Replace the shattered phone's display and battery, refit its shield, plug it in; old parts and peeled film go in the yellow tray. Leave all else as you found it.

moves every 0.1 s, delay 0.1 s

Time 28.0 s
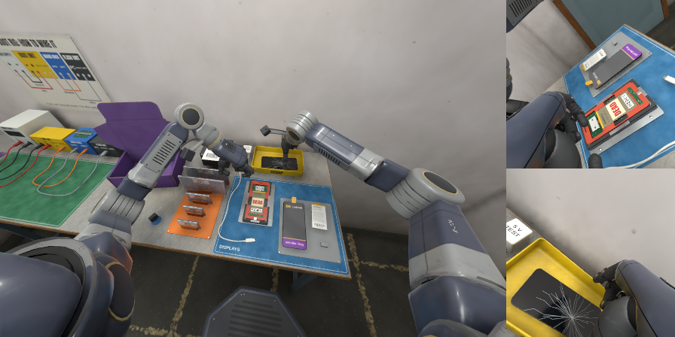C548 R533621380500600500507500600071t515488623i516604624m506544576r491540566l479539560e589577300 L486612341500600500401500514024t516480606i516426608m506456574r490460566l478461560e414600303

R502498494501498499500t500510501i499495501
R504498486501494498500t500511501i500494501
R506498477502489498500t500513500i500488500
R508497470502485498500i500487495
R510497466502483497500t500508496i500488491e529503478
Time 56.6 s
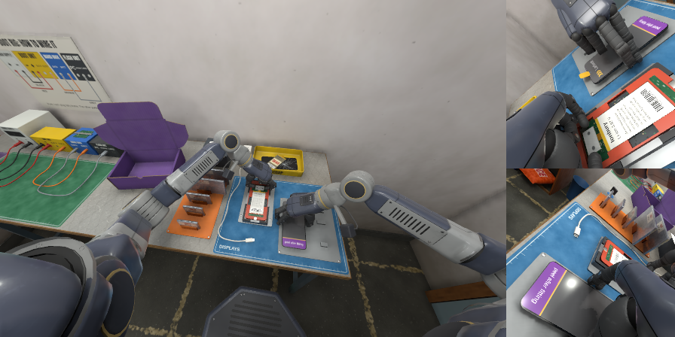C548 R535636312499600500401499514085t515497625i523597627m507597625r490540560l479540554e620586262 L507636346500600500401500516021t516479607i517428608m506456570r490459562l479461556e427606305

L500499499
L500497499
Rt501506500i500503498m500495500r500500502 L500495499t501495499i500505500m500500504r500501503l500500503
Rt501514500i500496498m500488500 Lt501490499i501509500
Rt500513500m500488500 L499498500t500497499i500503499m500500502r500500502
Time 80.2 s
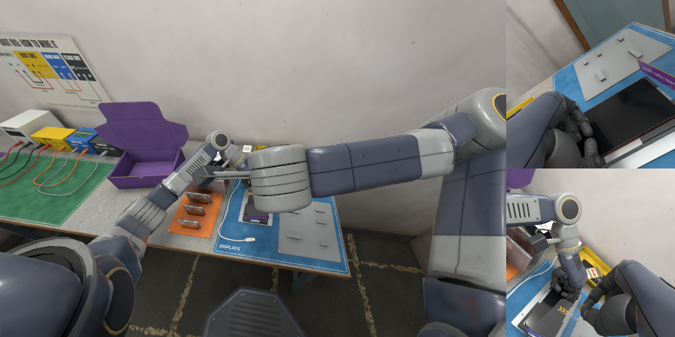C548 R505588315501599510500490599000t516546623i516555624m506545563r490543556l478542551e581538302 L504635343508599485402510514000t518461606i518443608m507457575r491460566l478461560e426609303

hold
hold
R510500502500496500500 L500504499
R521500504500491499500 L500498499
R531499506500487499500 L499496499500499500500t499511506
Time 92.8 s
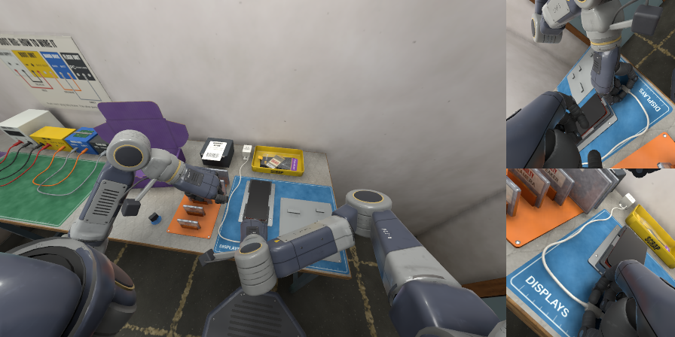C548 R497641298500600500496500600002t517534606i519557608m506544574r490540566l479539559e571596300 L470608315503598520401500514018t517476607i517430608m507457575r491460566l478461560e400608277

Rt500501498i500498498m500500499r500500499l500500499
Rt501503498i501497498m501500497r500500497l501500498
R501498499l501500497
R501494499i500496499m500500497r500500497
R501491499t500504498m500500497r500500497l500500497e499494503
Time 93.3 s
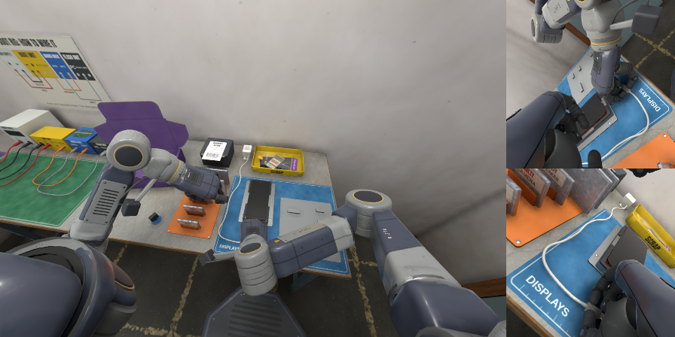C548 R497641297500600500496500600001t518534606i519557607m507544572r490540564l479539557e570596300 L470608315503598520401500514018t517476607i517430608m507457575r491460566l478461560e400608277

R500491499500499500500t500505498i501495498m500500497r500500497
R501494500500495500500t500506497i501494497m500500497r500500497l501501498
R502496501500491501500m500500497r500500497l501501498
R503497502500487502500m500500497l501501498
R503498502499484502500m500500497r500501498l500501498
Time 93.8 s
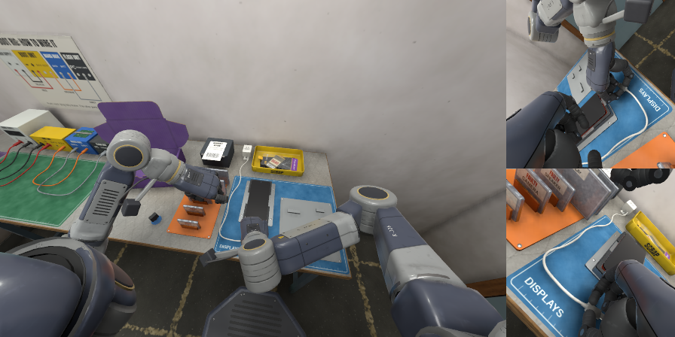C548 R498637298500600500488500599001t518535606i519556608m507544568r490540560l479540554e573593301 L470608315503598520401500514018t517476607i517430608m507457575r491460566l478461560e400608277

R502497502499483502500e529486496
R502497503499482502500m500501497r500501498
R503497503500481503500r499501499l500501499
R503496503500481503500
R503497502499482502500e526481492
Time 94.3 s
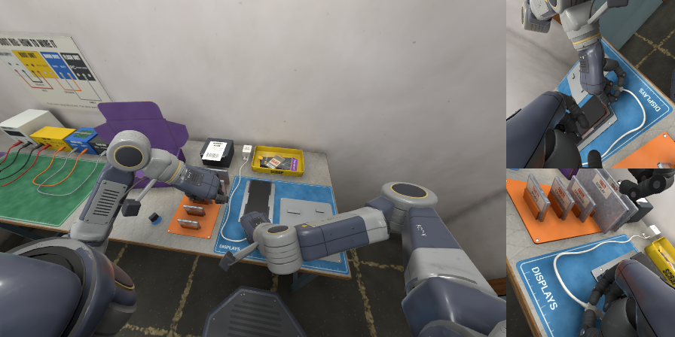C548 R499636300497600498457501590001t518535606i519556608m507545563r490541557l479541552e588586298 L470608315503598520401500514018t517476607i517430608m507457575r491460566l478461560e400608277

R503498502499482502500t500506498r500501499
R502499503499482503500
R502499503499482503500
R502500502499481502500
R502500502499481502500e510475497
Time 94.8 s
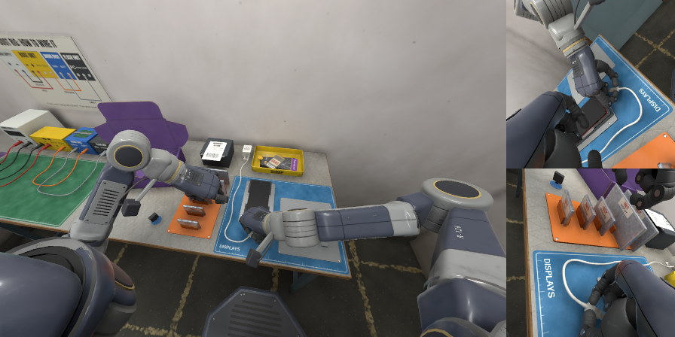C548 R499635301494600494428500570001t518535606i518557608m507545563r490542556l478542551e600576293 L470608315503598520401500514018t517476607i517430608m507457575r491460566l478461560e399608277

R502500502499481502500
R502500502499482502500
R501500502499482503500
R502500502499481503500
R502500502500482502500
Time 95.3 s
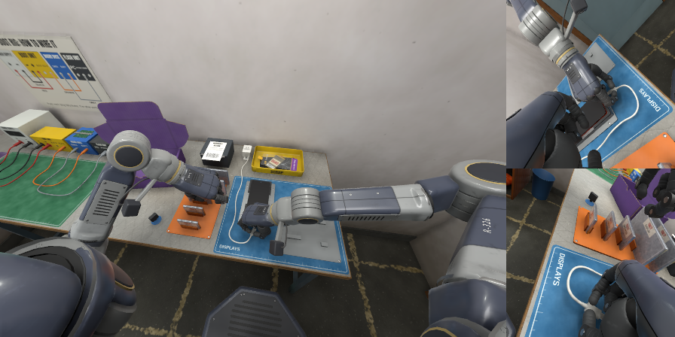C548 R500636303493599490409498540001t518535606i519556608m507545563r490542556l478542551e603562293 L470608315503598520401500514018t517476607i517430608m507457575r491460566l478461560e399608277

R501500502500483502500i501493496r500501499e500507500
R501500502499485502500
R501499502499488502500
R501500502500492501500
R501500502
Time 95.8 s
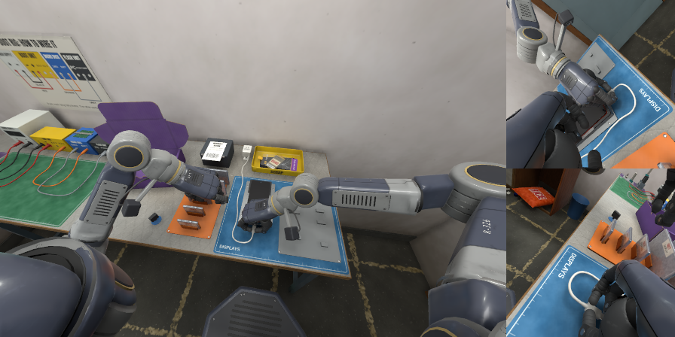C548 R501636305493599487401494512001t518535606i519556608m507545563r490543556l478542551e603566293 L470608315503598520401500514018t517476607i517430608m507457575r491460566l478461560e400608277

R500500500500499500500
hold
hold
R501500499
R501500500
R501501502
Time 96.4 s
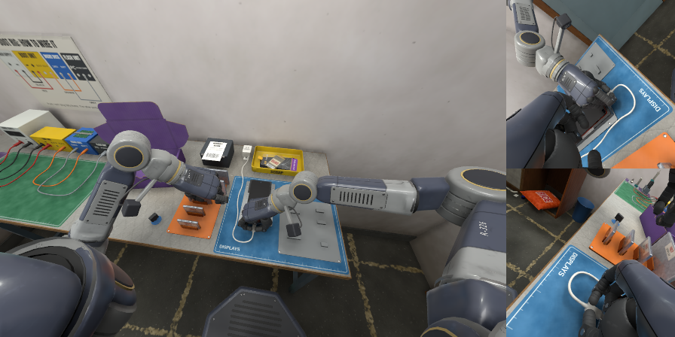C548 R501636305493599487401494509001t518535606i519556608m507545563r490543556l478542551e603567293 L470608315503598520401500514018t517476607i517430608m507457575r491460566l478461560e400608277

R502501505
R502501505
R501500504
hold
R500499500
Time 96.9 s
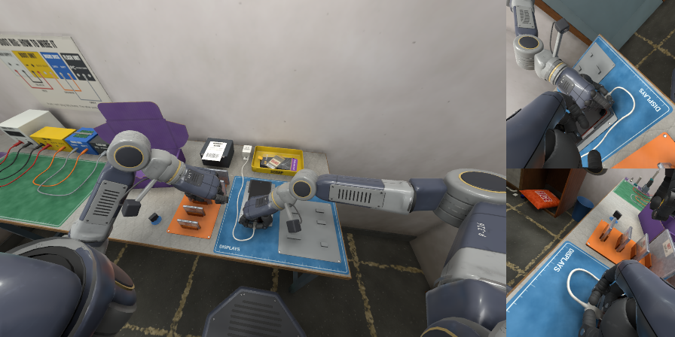C548 R502637308493599487401494509001t518535606i519556608m507545563r490543556l478542551e603569292 L470608315503598520401500514018t517476607i517430608m507457575r491460566l478461560e399608277

hold
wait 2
R500500500
R500500501
R501500501501500500500
R501500501506500499500e501490501
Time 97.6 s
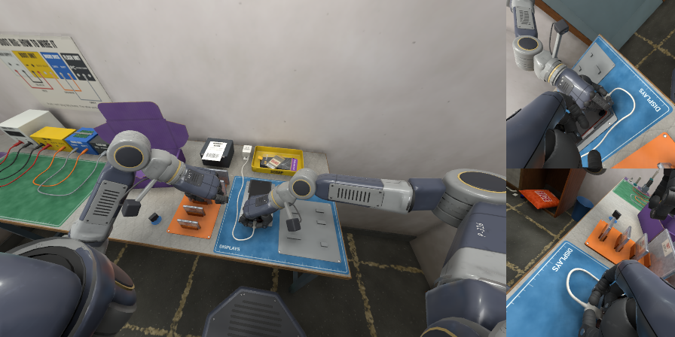C548 R501637309493599487401494509000t518535606i519556608m507545563r490543556l478542551e603569293 L470608315503598520401500514018t517476607i517430608m507457575r491460566l478461560e400608277

R501500502510501499500
R501500502508501500500
hold
R501499501
hold
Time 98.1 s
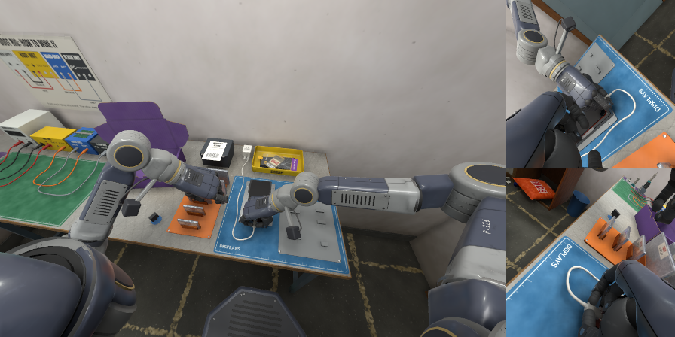C548 R502637310493600497401494509000t518535606i519556608m507545563r490543556l478542551e603565293 L470608315503598520401500514018t517476607i517430608m507457575r491460566l478461560e400608277

Rt500507497i502491495r500500501
Rt500513493i503486491m500500501l500500501
R501499502t501518490i504483488
R502499504i504483487
R503500507i504482487l500500499
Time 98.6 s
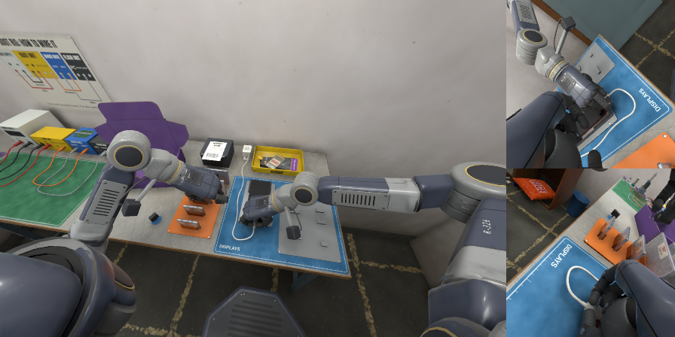C548 R502637310493600497401494509000t518536606i519556608m507545564r490543557l478542552e603565293 L470608315503598520401500514018t517476607i517430608m507457575r491460566l478461560e400608277

R503500509m500500499r500500499
R504499510
R505499512
R506499513
R507500511
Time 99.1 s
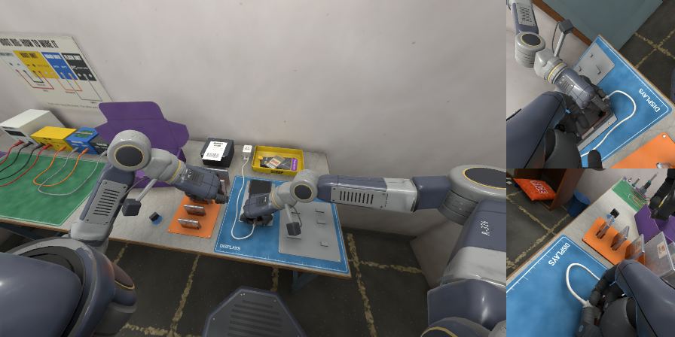C548 R502637312493600497401494509000t520537606i518556608m507545563r490543556l478542551e603566293 L470608315503598520401500514018t517476607i517430608m507457575r491460566l478461560e400608278

R506500508e501498499
R503499504t500517489i504482487
R501499500
R501500499
hold
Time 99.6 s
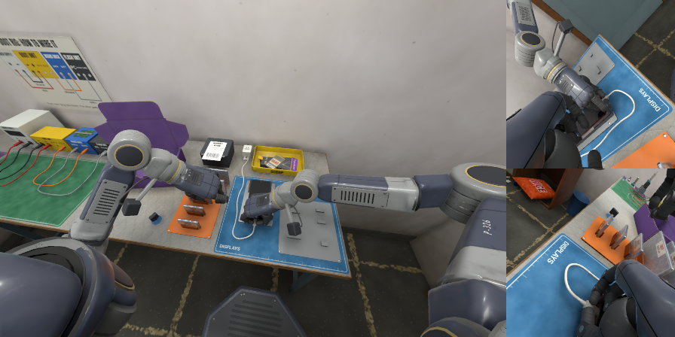C548 R502637312493600497401494509000t520537606i519557609m507545563r490543556l478542551e603565293 L470608315503598520401500514018t517476607i517430608m507457575r491460566l478461560e400608278

hold
Rt500513492i503486491
Rt500505498i501495498
Rt500499500i500501500
Rt500498500i500502500
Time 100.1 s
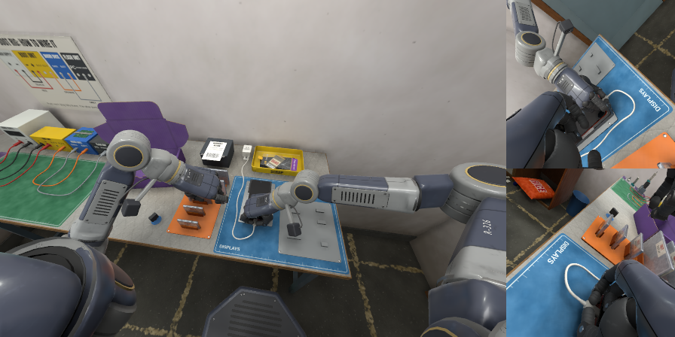C548 R502637311493600497401494509000t520537606i518557609m507545563r490543556l478542551e603565293 L470608315503598520401500514018t517476607i517430608m507457575r491460566l478461560e400608277

Rt500496500i499503500
Rt500495500i499504499
Rt499492500i499508499m500499505r500500503l501499504
R500499499t498496500i499506499m500499506r500499504l500499503
Rt498497501i500503500m500500506r500498507l501498506
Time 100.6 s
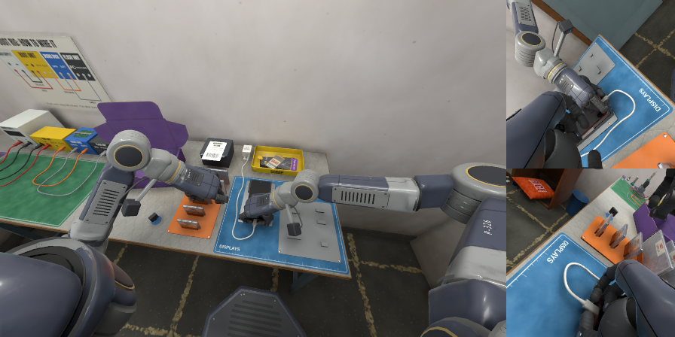C548 R502637312493600497401494510009t520530606i518564608m507544565r490542557l478541553e603565293 L470608315503598520401500514018t517476607i517430608m507457575r491460566l478461560e399608277

Rt497499501m500500506r500499504l500499503
Ri500499500m500500505r499500504l500500503
Rm500499504r500500502l500500502
Rr500500502
R501496499t497499500r500500502
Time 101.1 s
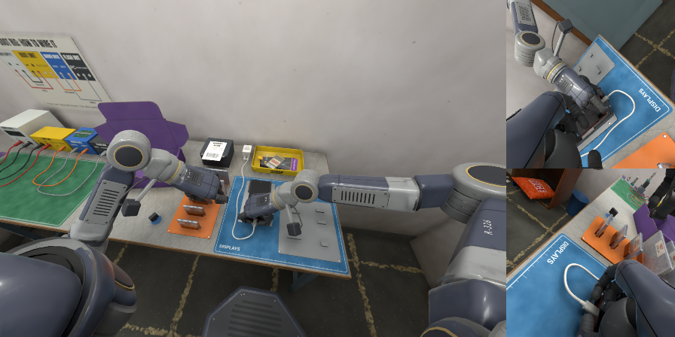C548 R502637311493600497401494510011t518529607i517565608m507543573r490541564l478540558e603565293 L470608315503598520401500514018t517476607i517430608m507457575r491460566l478461560e399608277

R501491499t497495501i500503500r500500502l501500501
R503486497501501498500r500499501
R507481494501502497500t501496500i500504500
R513475491501502497500t501497499i499504500l500500501e509472491
R519471489501502496500t501497499i499504500e514470485
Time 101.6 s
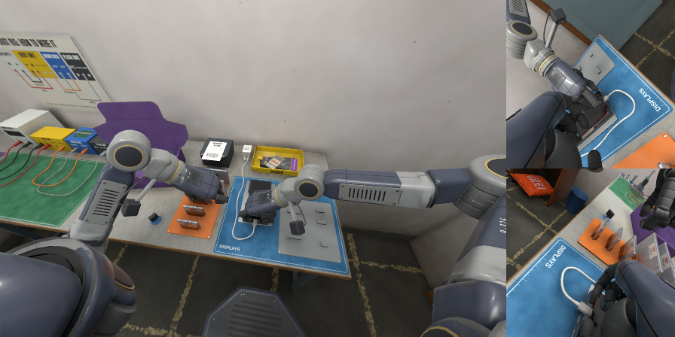C548 R505629310496600499401496512017t516524607i517569608m507543574r490540566l479539559e604560292 L470608315503598520401500514018t517476607i517430608m507457575r491460566l478461560e400608277

R527471488501502497500t500496500i499504500e522479475
R534474487i500504500e527487466
R538476487500501499500t500497500e529492460
R537478487e528499458
R531482489e522502463
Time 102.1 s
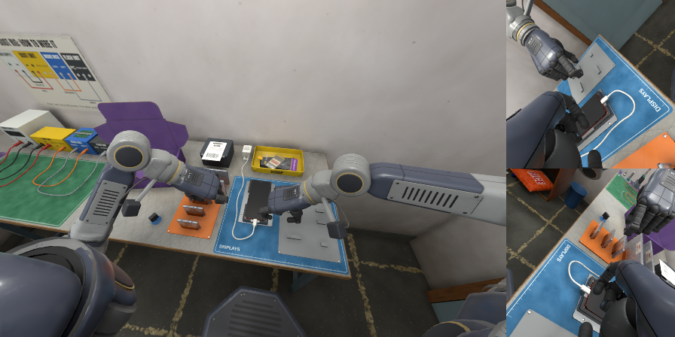C548 R524614303500600500401500515025t516519607i517575608m507543574r490540566l479539560e620549272 L470608315503598520401500514018t517476607i517430608m507457575r491460566l478461560e399608277

R523487492e515502472
R512493495e506500486
R503498498e501499497
hold
R500500500
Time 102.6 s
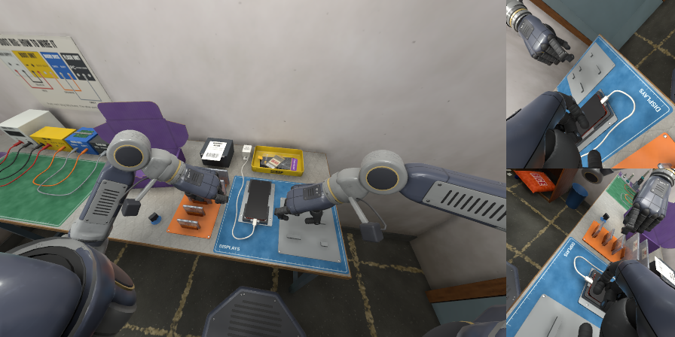C548 R530610301500600500401500514026t517519606i517575608m507543574r490540566l479539560e623549264 L470608315503598520401500514018t517476607i517430608m507457575r491460566l478461560e399608277

hold
hold
hold
hold
hold
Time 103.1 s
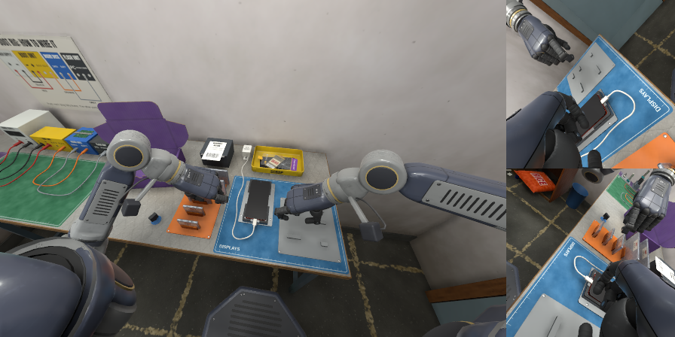C548 R530610302500600500401500514026t517519606i517575608m507543574r490540566l479539560e623549264 L470608315503598520401500514018t517476607i517430608m507457575r491460566l478461560e399608277

hold
hold
hold
hold
hold
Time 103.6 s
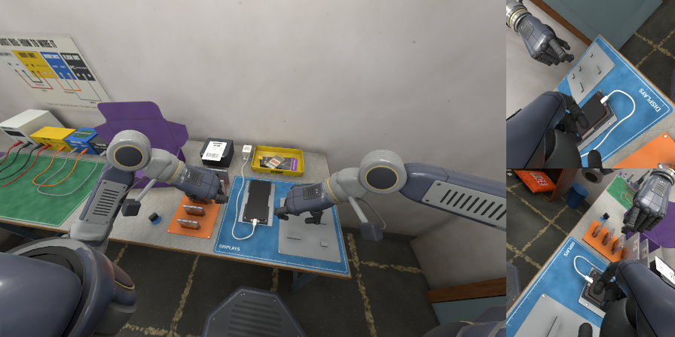C548 R530610302500600500401500514026t517519606i517575608m507543574r490540566l479539560e623549264 L470608315503598520401500514018t517476607i517430608m507457575r491460566l478461560e399608277

done
